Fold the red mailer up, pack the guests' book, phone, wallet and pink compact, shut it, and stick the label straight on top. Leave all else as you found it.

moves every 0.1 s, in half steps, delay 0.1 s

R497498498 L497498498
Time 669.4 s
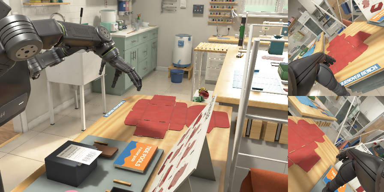C520 R485574484500600500599500485081t513490603i518589604m503590605r489590602l476588586e418523424 L458586570500600500401500515081t513510603i518411604m503410605r489410602l476412586e376573607

R497496498 L498494499
R497488498e500490503 L498486499e500488500
R498474499e500478503 L498474499e500474500
R498460499e503464502 L497462498e500462500
R497450498e503454502 L497450498e503452500
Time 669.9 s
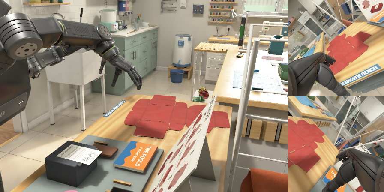C520 R485572484500600500599500485081t513490603i518589604m503590605r489590602l476588586e418521424 L458584570500600500401500515081t513510603i518411604m503410605r489410602l476412586e376571607

R497440498e500448503 L497438498e504446501
R497436498e498448503 L497436498e506444499
R497444498e500452503 L497444498e503450500
R497450498e502454501 L497450498e503452500
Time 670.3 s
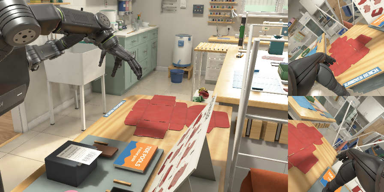C520 R485562483500600500599500486081t513490603i518589604m503590605r489590602l476588586e418512424 L458574570500600500401500515081t513510603i518411604m503410605r489410602l476412586e377562607

R498452499e503454502 L498450499e500452500
R498448499e502452504 L498448499e500450500
R497448498e500450503 L497446498e500448500
R497448498e500450503 L497448498e500448500
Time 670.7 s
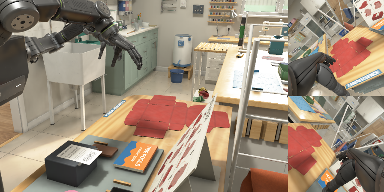C520 R485552484500600500599500485081t513490603i518589604m503590605r489590602l476588586e418500424 L458563570500600500401500515081t513510603i518411604m503410605r489410602l476412586e377551607

R497448498e502452501 L497448498e500448500
R497448498e503452502 L497448498e500450500
R497448498e500450503 L498446499e500448500
R497450498e500452503 L498450499e500450500
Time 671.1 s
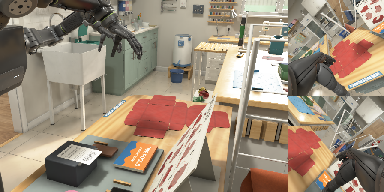C520 R485543484500600500599500485081t513490603i518589604m503590605r489590602l476588586e418493424 L458555570500600500401500515081t513510603i518411604m503410605r489410602l476412586e377544607

R497450498e500454503 L497450498e500452500
R497452498e503456502 L497452498e500454500
R497452498e503454502 L497452498e500454500
R497454498e503454502 L497454498e500452500
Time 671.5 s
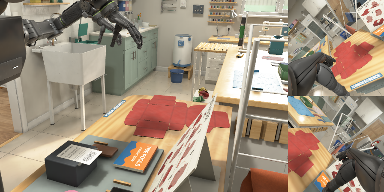C520 R485535483500600500599500485081t513490603i518589604m503590605r489590602l476588586e418484424 L458546570500600500401500515081t513510603i518411604m503410605r489410602l476412586e377535607

R497460498e503456502 L497460498e496452499
R497472498e503466502 L497472498e496464499
L497484498
hold
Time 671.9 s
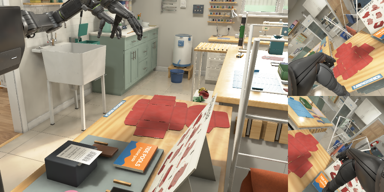C520 R485527483500600500599500485081t513490603i518589604m503590605r489590602l476588586e418475424 L458539570500600500401500515081t513510603i518411604m503410605r489410602l476412586e376526607

L498496499
hold
hold
hold
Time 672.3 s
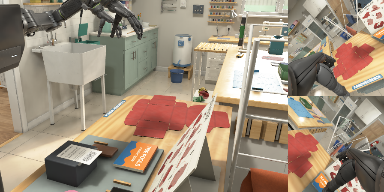C520 R485527484500600500599500485081t513490603i518589604m503590605r489590602l476588586e418476424 L458539570500600500401500515081t513510603i518411604m503410605r489410602l476412586e376526607

B500501499
B500506497
B500513493
B501519489
B501526486
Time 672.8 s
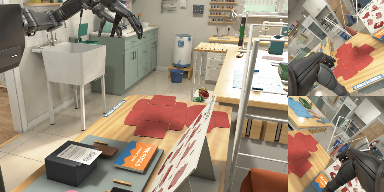C520 R485527484500600500599500484081t513490603i518589604m503590605r489590602l476588586e418476427 L460538571500600500401500516081t513510603i518411604m503410605r489410602l476412586e379526611

R499498504 B501532483
B502537480
B502542477
B502547474
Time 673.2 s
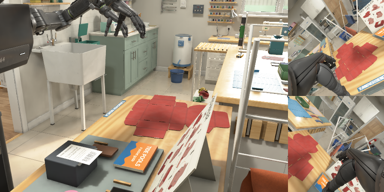C520 R488527491500600500598500479081t513490603i518589604m503590605r489590602l476588586e418476436 L466539578500600500402500521081t513510603i518411604m503410605r489410602l476412586e387526621

B503551472
B503554471
B503556470
B503558468
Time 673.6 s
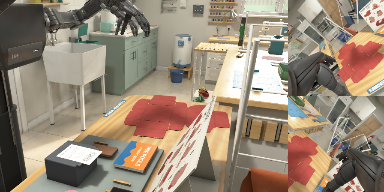C520 R494527502500600500595500470081t513490603i518589604m503590605r489590602l476588586e419476456 L481539591500600500405500530081t513510603i518411604m503410605r489410602l476412586e408526643

B504559468
B504559468
B503559468
B503558468
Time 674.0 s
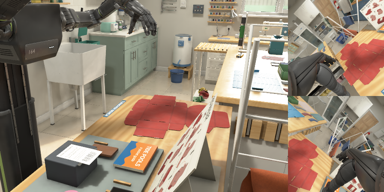C520 R501527513500600500592500461081t513490603i518589604m503590605r489590602l476588586e422476474 L497539603500600500408500539081t513510603i518411604m503410605r489410602l476412586e429526662

B503556469
B503553471
B502549473
B502545475
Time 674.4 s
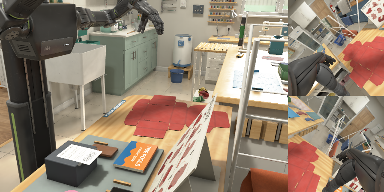C520 R508527521500600500589500454081t513490603i518589604m503590605r489590602l476588586e425476486 L511539611500600500411500546081t513510603i518411604m503410605r489410602l476412586e445526673

B502541478
B502535481
B501529484
B501524487
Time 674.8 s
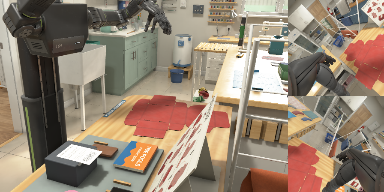C520 R514527528500600500585500447081t513490603i518589604m503590605r489590602l476588586e429475500 L524539618500600500415500553081t513510603i518411604m503410605r489410602l476412586e465526685

B501518490
B501511494
hold
hold
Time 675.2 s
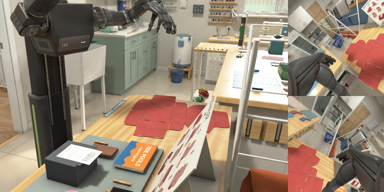C520 R517527530500600500584500445081t513490603i518589604m503590605r489590602l476588586e431475504 L529539620500600500416500555081t513510603i518411604m503410605r489410602l476412586e470526688

hold
hold
hold
hold
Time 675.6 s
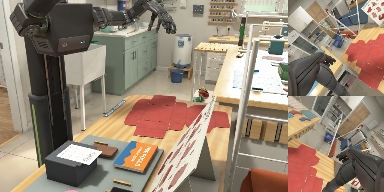C520 R516527530500600500584500445081t513490603i518589604m503590605r489590602l476588586e431475504 L528538619500600500417500555081t513510603i518411604m503410605r489410602l476412586e470526688

hold
hold
hold
Lm500501500
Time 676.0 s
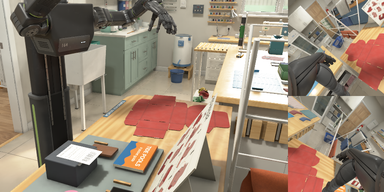C520 R517527530500600500584500445081t513490603i518589604m503590605r489590602l476588586e431475504 L529539620500600500416500555081t513510603i518411604m503410605r489410602l476412586e470526688

Li498500500m500513500r500507501l500501501
Li497500500m500540488r500532497l501517506
Li496500500m501546471r501553476l505544499
Li497500500m502533461r502545460l506552476
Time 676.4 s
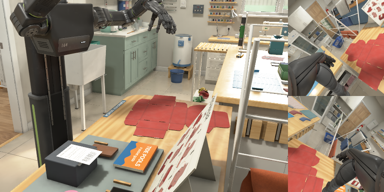C520 R517527530500600500584500445081t513490603i518589604m503590605r489590602l476588586e431475504 L529539620500600500416500555072t513510603i515411604m503441599r490433602l477424591e470526688

Lm502514471r501521460l504533460
Lm501504486l501509469
Lm500501495r500500494l500500487
Lr500500498l501500498
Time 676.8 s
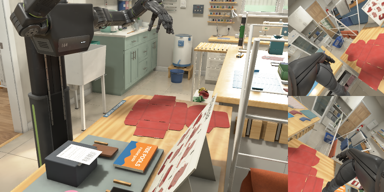C520 R517527530500600500584500445081t513490603i518589604m503590605r489590602l476588586e431475504 L529539619500600500416500555061t513511603i513411604m505463563r491467558l482467553e470526688

Rt503502501i500502499 Ll500500498
Rt521514502i503512494m500508499r500503499 Lr500499498
Rt543543494i507523486m501521494r498513495l497504498
Rt543567477i509529479m501530487r495521490l491508494 Ll500500499
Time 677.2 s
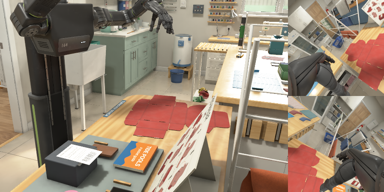C520 R517527530500600500584500445081t537505605i521599600m503600604r489595601l476589585e431475504 L529539620500600500416500555061t513511603i513411604m505463562r491466556l482467551e470526688

Rt522566469i508524479m501532479r493526482l488513488
Rt502544475m501521483r494520482l488511488
Rt496518489r496512487l491506492
Rt496507496i501502497l494503495
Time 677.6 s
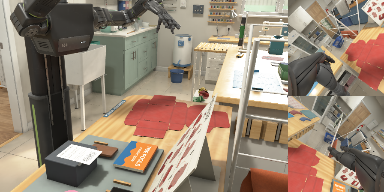C520 R517527530500600500584500445043t560570575i528621580m505631583r481622581l462600575e431475504 L529539620500600500416500555061t513511603i513411604m505463562r491466556l482467550e470526688

Rt498503498l497504495
Rl498504495
L497500500499498502500
L502506501
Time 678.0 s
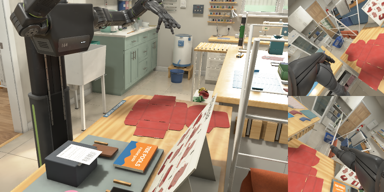C520 R517527530500600500584500445041t558573573i529621581m505632582r481624579l459603570e431475504 L529539620500600500416500555061t513511603i513411604m505463562r491466556l482467550e470526688

L505510504495494504500
L508516503494492505500e502516497
L509522504492488507500e502522497
L512530504491488508500e504522495
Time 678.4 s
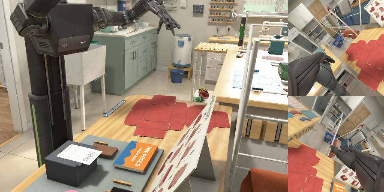C520 R517527530500600500584500445041t558573573i529621581m505632582r481624579l459604569e431476504 L530541620497600497414499552061t513511603i513411604m505463562r491466556l482467550e470527688

L515536504489486512500e498522499
L514542501488484513500e500528497
L517548498486482515500e506528492
L519556492486482515500e507534490
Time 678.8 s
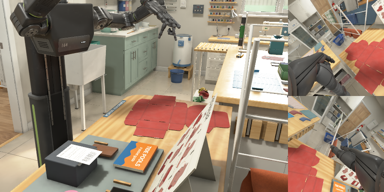C520 R517527530500600500584500445041t558573573i529621581m505632582r481624579l459604569e431475504 L534549620489599488410495542061t513511603i513411604m505463562r491466556l482467550e470533687

L518562486485482516500e510538487
L518568479485482516500e513542482
L517572470486482519500e516546479
L514576461486484519500e522542474
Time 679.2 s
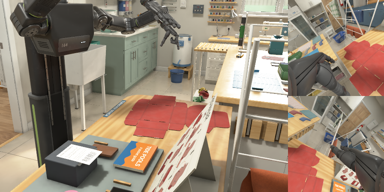C520 R517527530500600500584500445041t558573573i529621581m505632582r481624579l459604569e431475504 L537560617481596479407489534061t513511603i513411604m505463562r491466556l482467550e472538685

L513578450487486520500e525544469
L510580440488488519500e528542466
L507580430491490518500e534536461
L503578422492492517500e538532456
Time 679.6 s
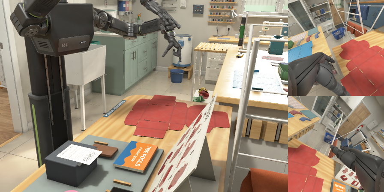C520 R517527530500600500584500445041t558573573i529621581m505632582r481624579l459604569e431475504 L539574608470591470406479527061t513511603i513411604m505463562r491466556l482467550e476546680

L501574418496494515500e541528451
L498568416500496513500e544522448
L496564415503498510500e546514445
L495558416505500506500e548504446
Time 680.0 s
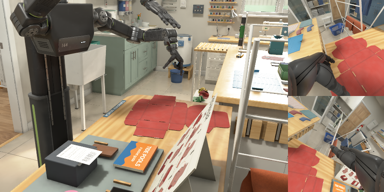C520 R517527530500600500584500445041t558573573i529621581m505632582r481624579l459604569e431475504 L540590591461587468408468525061t513511603i513411604m505463562r491466556l482467550e486551669

L497554423509500504500e549494444
L500548433513500500500e548486446
L503540442515500496500e545480446
L507534453516502492500e543474449
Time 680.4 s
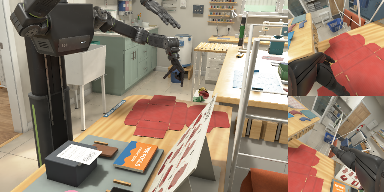C520 R517527530500600500584500445041t558573573i529621581m505632582r481624579l459604569e431475504 L540598579460588473409465523061t513511603i513411604m505463562r491466556l482467550e493550661

L512528464517502490500e540468453
L517524478520500487500e537464457
L523518490520498487500e531462461
L527512498519498484500e527458468
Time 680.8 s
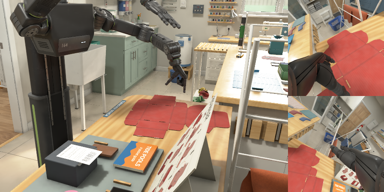C520 R517527530500600500584500445041t558573573i529621581m505632582r481624579l459604569e431475504 L544604574466593485407469519061t513511603i513411604m505463562r491466556l482467550e501543651

L531506505518498483500e525462466
L533500509518498483500e520462473
L534496515516498485500e517462478
L531494518515498486500e514468478
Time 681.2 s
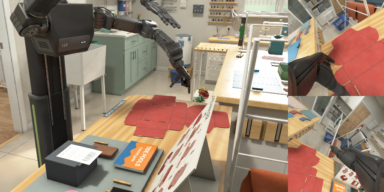C520 R517527530500600500584500445041t558573573i529621581m505632582r481624579l459604569e431475504 L549606575474596494404475515061t513511603i513411604m505463562r491466556l482467550e504538648

L527492518512498487500e512474481
L522492514510498490500e508476486
L516492512507498490500e508484486
L511494508e506490489
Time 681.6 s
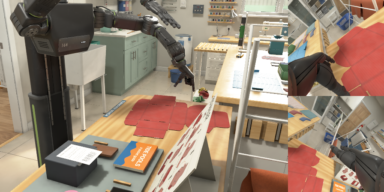C520 R517527530500600500584500445041t558573573i529621581m505632582r481624579l459604569e431475504 L555605578481598501403481513061t513511603i513411604m505463562r491466556l482467550e506532645

L505496504502498497500
hold
L497498500
hold
hold
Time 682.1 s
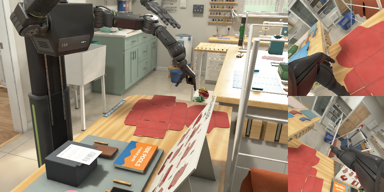C520 R517527530500600500584500445041t558573573i529621581m505632582r481624579l459604569e431475504 L556604579483598502402482511061t513511603i513411604m505463562r491466556l482467550e507531644

hold
hold
L496496499
L493496500
hold
L496496499
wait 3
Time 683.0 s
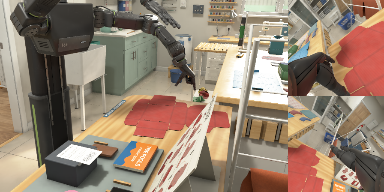C520 R517527530500600500584500445041t558573573i529621581m505632582r481624579l459604569e431475504 L556604579483598502402482511061t513511603i513411604m505463562r491466556l482467550e507530644

R496502502503502500500 L497498500
R497510510514506501500
R496524525534512501500e508520489
R498540543558524503500e512528481
R497550560584538508500e515540474
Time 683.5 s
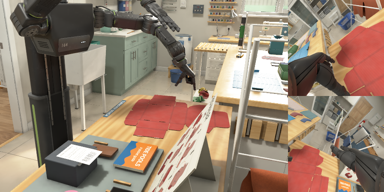C520 R517530534500599513581508441041t558573573i529621581m505632582r481624579l458604569e431477503 L556604579483598502402482511061t513511603i513411604m505463562r491466556l482467550e507531645

R501550576608556513500e517552463
R507542585629574521500e518566456
R516528582647594534500e516576452
R529512564661612552500e514588448
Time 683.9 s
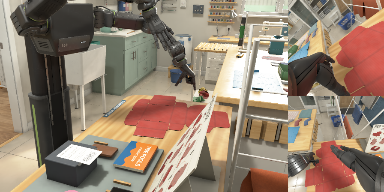C520 R519538552512560579547567442041t558573573i529621581m505632582r481624578l458604569e435488495 L556604579483598502402482511061t513511603i513411604m505463562r491466556l482467550e507531645

R545502533672626571500e511600446
R560504493679636591500e505608446
R571524445685642610500e498614449
R570558403687642627500
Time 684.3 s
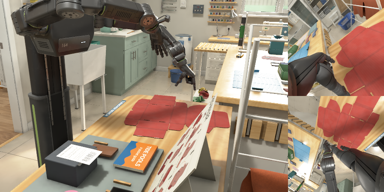C520 R529537555564494577489598517041t558573573i529621581m505632582r481624578l458604569e436500488 L556604579483598502402482511061t513511603i513411604m505463562r491466556l482467550e506531645

R557600373687640637500
R532644359685636640500
R500678353676636636500
R462690354654638625500
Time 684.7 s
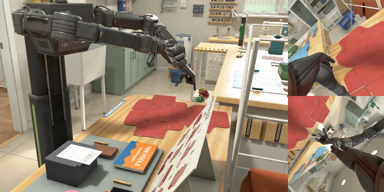C520 R541557531596527499500502600041t558573573i529621581m505632582r481624578l458604569e433521480 L556604579483598502402482511061t513511603i513411604m505463562r491466556l482467550e506530645

R427684361624634612500
R399664378596624599500e453536465
R387640401574610585500e460520470
R386614425556594572500e468510476
